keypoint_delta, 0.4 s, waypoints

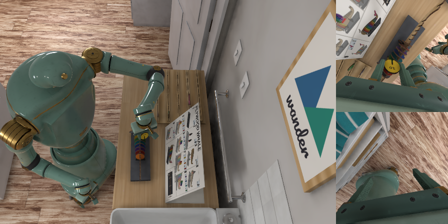R -349 1591 431, 0 100 0, -52 0 -86, 110. L -50 1214 628, -1 100 1, -92 0 -40, 39. Base. Camera 2200, 4 85 53, 100 -5 0

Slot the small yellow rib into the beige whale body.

R500500500500500500500500500 L481512420505499515498499476 B500500500
